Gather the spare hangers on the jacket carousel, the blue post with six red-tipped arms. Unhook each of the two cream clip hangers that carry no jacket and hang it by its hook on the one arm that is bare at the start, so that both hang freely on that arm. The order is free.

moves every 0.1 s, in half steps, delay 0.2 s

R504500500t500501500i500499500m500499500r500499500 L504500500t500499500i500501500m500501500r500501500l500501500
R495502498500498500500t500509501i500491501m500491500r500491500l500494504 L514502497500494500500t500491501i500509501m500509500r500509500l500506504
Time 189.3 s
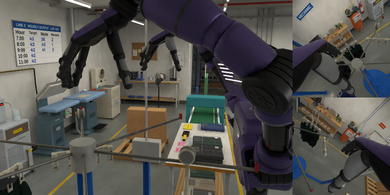C511 R521525595500600500403500525168t526481716i537682718m507683719r478684713l451681680e614506678 L462526456500600500597500475168t526518716i537318718m507317719r478316713l451319680e583516388

R479510496501496502500t500512501i500485501m500488500r500488500l500491505 L530510492503482501500t500488501i500515501m500512500r500512500l500508504
R457522492501492502500t500515501i500487500m500488500r500488500l500494503 L546518488504472500500t500485501i500513500m500512500r500512500
R438532487500488504500t500513500i500489500m500488500r500488500l501496502 L556522482504466500500t500487500i500511500m500512500r500512500
R419540486498486505500t500513500i500488500m500488500r500488500l501494503 L561524482504464500500t500488500i500512500m500512500r500512500l500501501
R408546488497486506500t500512500i500488500m500488500r500488500 L562526483503464498500t500488500i500512500m500512500r500512500l500501501
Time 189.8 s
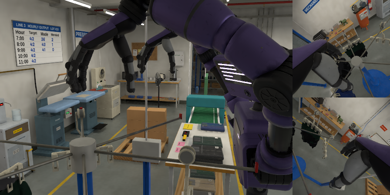C511 R512529593499600501402499519139t526500718i537664719m507667719r478667713l451672685e608509678 L470530454499600503600501494139t527500718i537336719m507333719r478332713l451328684e592517383

R403548491498486508500t500513500i500489500m500488500r500488500l500494503e434548501 L563528485503464498500t500487500i500512500m500512500r500512500l501504502
R403548491497486511500t500511500i500488500m500488500r500488500l500492503 L566528486502464496500t500489500i500512500m500512500r500512500l501509504
R406546489497486511500t500510500i500488500m500488500r500488500l500490504 L569528484502464496500t500490500i500512500m500512500r500512500l501510504
R406544489497488511500t500510500i500489500m500488500r500488500l500488502 L570528486502464496500t500491500i500510500m500512500r500512500l500510504
R405544490495488512500t500508500i500495500m500495500r500495500l500489500 L568530487502464496500t500492500i500505500m500505500r500505500l500509503
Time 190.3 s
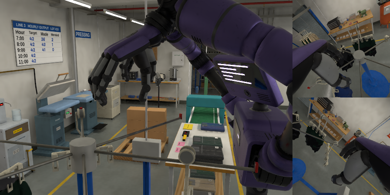C511 R485541590496600501400496505100t526519718i537643719m507647719r478647713l452657691e594518676 L485539450495599509595502530100t527482718i537357719m507353719r478353713l452337688e608518376

R403544491495488512500t500502500i500497500m500495500r500495500l500490499 L569530488502464496500t500498500i500503500m500505500r500505500l500513501
R402544493495488512500t500502500l499497500 L570532490502464496500t500498500m500503500l500512500
R403544495496488514500t500501500i500498500m500499500l499496500 L573534491502464496500t499500500i500502500m500501500l500510499
R405542494496488514500t500509499i500495499m500498499l500497500 L575536490501464497500t500491499i500506499m500502499
R402540493496490514500t500502500i500499500m500499500 L577536491501464497500t500498500i500501500m500501500
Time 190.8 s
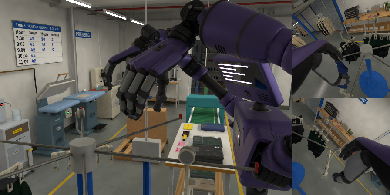C511 R458553587492600499401492492085t526526718i537637719m507638719r478638713l452644691e580530671 L503548448488598513579501561086t526475718i537363719m507362719r478362713l452356691e623518375

R402540493496490514500t500499500i500502500 L578538492502464499500t501492500i500503500m500504500e515468535
R400542494496490514500 L579540494502464499500t500503500i500497500m500500501e492478523
R401540496496490514500t500498500 L580542496502464499500i500497500m500499500e485480522
R401540496496492514500 L581544498501464497500e499470535
R407538498499494514500 L583546501502466496500e514460545
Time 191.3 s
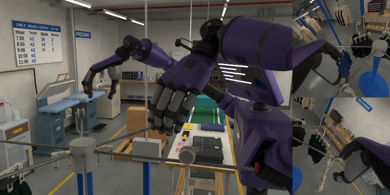C511 R431564585488599496403488480083t526528717i537637719m507637719r478638713l452641691e567542661 L522560446478597512552502585082t526472717i537364719m507363719r478362713l452358691e635519374

R417532496499494514500 L584546503502466496500e510460545
R436524497499496514500 L573538502501472497500e477470529
R455518498498500513500 L554526502500482496500e460474523
R474508499500502512500 L528514500501492493500e457472522
R494504501 L513504502501498490500e457472522
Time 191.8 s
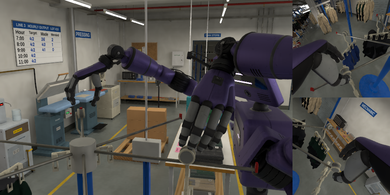C511 R410572584485599493405484473084t526527717i537637719m507637719r478638713l452641691e558552642 L540572446469595507526502597084t526473717i537363719m507363719r478362713l452358691e645518377

hold
hold
hold
hold
L506498499
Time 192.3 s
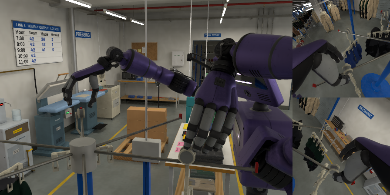C511 R408573584482598494405481474084t526527717i537637719m507637719r478638713l452641691e558552645 L541572447473596507525500597084t526473717i537363719m507363719r478362713l452358691e643517378

R511496499 L509496500
L509496500
R511496499
hold
hold
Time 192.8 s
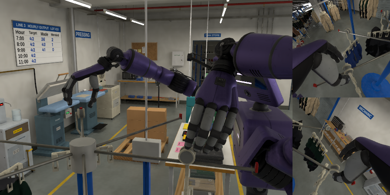C511 R408573584482598493405481474084t526527717i537637719m507637719r478638713l452641691e559552645 L542572447473596507525500597084t526473717i537363719m507363719r478362713l452358691e644517377

R506508499t500504500i500496500m500496500r500496500l500496500 L500508500t500496500i500504500m500504500r500504500l500505500
R506520499t500512500i500488500m500488500r500488500l500488500 L498520501t500488500i500512500m500512500r500512500l500513500
R504536500i500488500m500488500r500488500l500488500 L494534501m500512500r500512500l500513500
R502544499t500510500i500488500m500488500r500488500l500488500 L489540501t500490500i500512500m500512500r500512500l500513500
R503546498t500509500i500488500m500488500r500488500l500488500 L489542501t500492500i500511500m500512500r500512500l500512500e449478515
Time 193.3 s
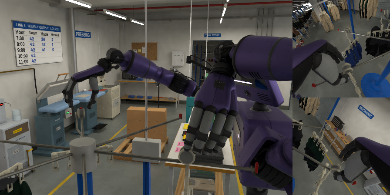C511 R408577584481598494405480474063t526537717i537626719m507627719r478627713l452631691e558554648 L540577447473596507525500597063t526463717i537373719m507373719r478372713l452370691e643517377

R505542497t500509500i500488500m500488500r500488500l500488500 L492540502t500492500i500512500m500512500r500512500l500512500e447478516
R506532499498500501500t500509500i500495500m500495500r500495500l500495500 L497532502t500491500i500505500m500505500r500505500l500505500
R506522499t500497500i500501500m500495500r500495500l500496500 L498522501t500501500i501500500m500500499r500505500l500503500
R505510502t501505499i500496499m500499499r500496500l500496500 Lt500495499i500503499m500501499
R504506500t501511497i500491498m500497498 L502504499t501488497i500507498m500504499
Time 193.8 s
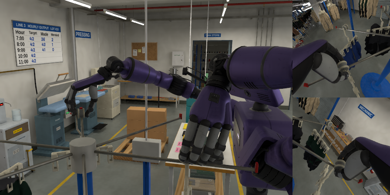C511 R407587583480598493405479475044t526545718i537616720m507614720r478614713l452617691e557558655 L537586448473596507525500597046t527456718i537383720m507384719r478386713l452384691e639517377

Rt501518496i499489497m500498498 Lt501483496i499509498m500505499
hold
Rt502517496i499488497m500496499r500498500l500499500 Lt501483497i499511498m500506499r500502500l500502500
hold
L503496498
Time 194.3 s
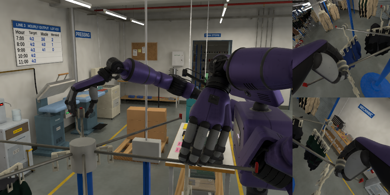C511 R407588584481598493405480474041t526547717i537615719m507612718r478609713l452613691e557559655 L537587448473596507525500597044t527455717i537384720m507384719r478389713l452385691e639517377

L504484500t501483496m500506498
L505468502498500501500
L508464509498506501500
L512472521498514501500
L515484535501522502500
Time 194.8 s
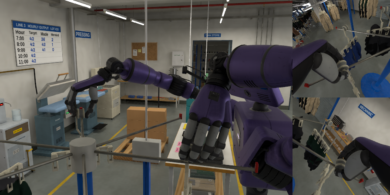C511 R407588584481598493405480474040t526547717i537616719m507612718r478608713l452612691e557559655 L538582448473596507527501596044t526455717i536384720m507385720r478391713l452387691e640516378

L519492546501530502500e460498495
L517494555503536501500
L511496556502540499500
L502496556503540498500
L494496554504538500500
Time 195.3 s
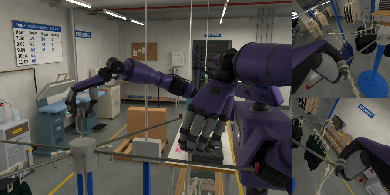C511 R407588584481598493405480474040t526547717i537615719m507611718r478608713l452612691e557559655 L541580461475596512552503585044t526455717i536384720m507385720r478391713l452387691e638519375

L487496554506538499500
L480496555506540499500
L476496555504540500500e421510490
L476496555505538502500e420510493
L480496557505538502500
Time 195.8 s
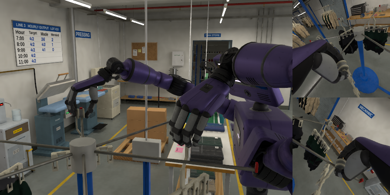C511 R407588584481598493405480475040t526547717i537615719m507611718r478608713l452612691e557559656 L536580477483597519579502561044t526455717i536384720m507385720r478391713l452387691e627522371

L485496559505538502500
L489498561507538501500
L494498566507538501500
L498496570508538502500
Rt501515497m501498500 L505496573506538503500e432500511
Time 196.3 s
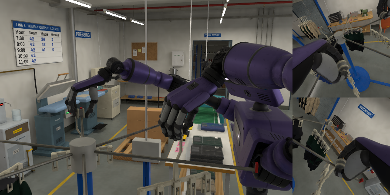C511 R407588584481598493405480475040t526547717i537615719m507611718r478608713l452612691e557559656 L532580493492597523595501530044t526455717i536384720m507385720r478391713l452387691e615524370

L510496575505538502500
L512496578507538501500
L517496582509538500500
L523498586509538500500
L526498586507538501500e427488534
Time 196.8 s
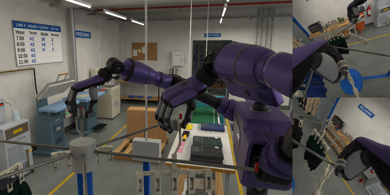C511 R407588584481598493405480475040t526547717i537615719m507612719r478608713l452612691e557559656 L534580515501597525600501495044t526455717i536384720m507385720r478391713l452387691e604521375

L527498588507538501500e423490539
L528498590508536498500e423490543
L528498590508536498500e418492546
L523496590508538498500e413494549
L515498588510538497500e407500551
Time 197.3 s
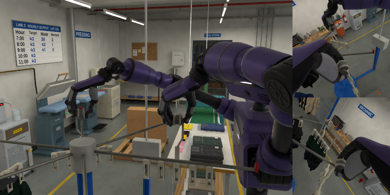C511 R407588584481598493405480475040t526547717i537616720m507612719r478608713l452612691e557559656 L541581538509597522592500461044t526455717i536384720m507385720r478391713l452387691e591515386

L495500581510536497500e399508553
L477502573508532498500e393518551
L463502560508526498500
L460502548510520497500
L466502533510514497500
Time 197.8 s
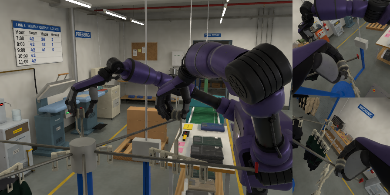C511 R407588584481598493405479475040t526547717i537616720m507612719r478608713l452612691e557559656 L538582559517597518575499434044t526455717i536384720m507385720r478391713l452387691e572514400

L476500523507510501500
L488498511507504501500
hold
L503498498
hold
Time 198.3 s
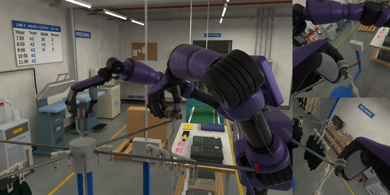C511 R407588584481598493405480475040t526547717i537616720m507612719r478608713l452612691e557559655 L533583565520596519569500427044t526455717i536384720m507385720r478391713l452387691e563517403

hold
L503502501500500500500
L503510498
L503514498
L503512498500500500500
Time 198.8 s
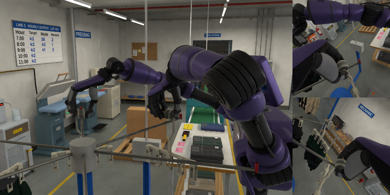C511 R407588584481598493405480475040t526547717i537615720m507612719r478608713l452612691e557559655 L533584565520596520569501428044t526455717i536384720m507385720r478391713l452387691e563517402

L502510499
L503508501
L504504500
hold
hold
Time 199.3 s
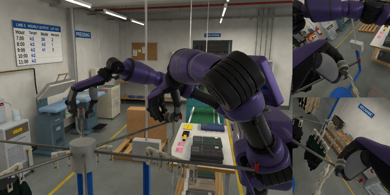C511 R407588584481598493405480475040t526547717i537615720m507612719r478608713l452612691e557559655 L533587565520596520569501428044t526455717i536384720m507385720r478391713l452387691e563517402

Le479502519
Le494490522
Le507480524
Le510478526
Rt502515497i499487497 Le514476529
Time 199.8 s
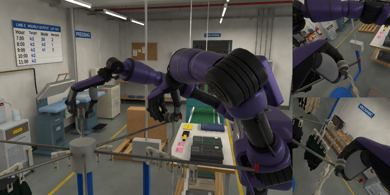C511 R407588584481598493405480474040t526547717i537615720m507612719r478608713l452612691e557558655 L533587565520596520569500427044t526455717i536384720m507385719r478391713l452387691e566514403

Le506482527
hold
hold
hold
R505480497500502500500 Lt500491498i500506498m500504499
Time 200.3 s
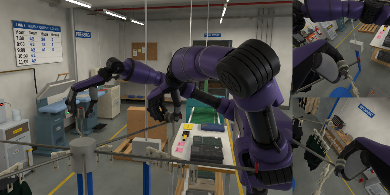C511 R407588584481598493405480474040t526547717i537615720m507612719r478608713l452612691e557558656 L533587565520596520569500427044t526455717i536384720m507385719r478391713l452387691e572510404

R504462500500504500500 L503496501t500499500i500501500m500501500e458518515
R504446502501506502500 L503494498t500501500i500498500m500498500r500498500l500498500e455518514
R501444511501508502500 L503492498t500502500i500497500m500497500r500497500l500497500e464512514
R497456527502512503500 L503482498502498499500t500503500i500496500m500496500r500496500l500496500e476506514
R490474547500514504500 L503470494500496500500t500506500i500492500m500492500r500490500l500490500
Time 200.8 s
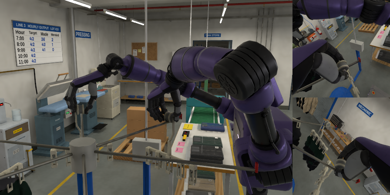C511 R406580585482598494404481478040t527547717i537615720m507611719r478608713l452612691e558554649 L532586564520596519569500428049t526457718i536382720m507383720r478389713l452385691e571511404

R481490568499516507500 L499450489500490500500t500513500i500485500m500485500r500485500l500480500
R475496585499520507500 L497432483500486500500t500518500i500481500m500481500r500476500l501480500
R471496595500524509500 L500430472500484500500t500512500r500483500l501485500
R472494596500524509500 L503438457498482501500r500488500l500491500
R474494593500522509500 L506456437498484501500
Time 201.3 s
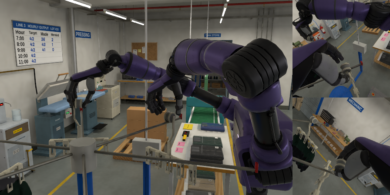C511 R398577604477597497403477495040t527547717i537615720m507611719r478608713l452612691e558554650 L531574561519596522576501435088t526475718i537361720m507361720r478363713l452361691e578509401

R478496586501522511500 L507472420498484501500
R489500573503522510500 L508484404498484501500l500499500
R505498557502520508500 L509486394497484499500
R529494539503518505500t501517496i498485496m501496499r500498500l500498500 L512486387496484500500
R552494526503516505500 L515486388494484501500
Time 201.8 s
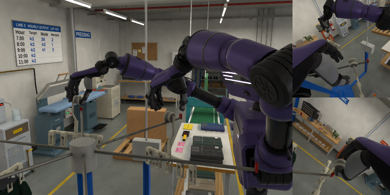C511 R391577626472596502405472514040t527547717i537615720m507611719r478608713l452612691e559554655 L532566539514595527586502448090t526476718i537360720m507360720r478359713l452356691e591516384

R572498517502516503500 L516486394493484499500
R580498512502516499500e519484529 L514488398492484498500
R582498495499514494500 L510488396490484499500
R581500465499510489500 L510488391490484499500e506536469
R579500444499510487500 L509488387492484498500e501540469
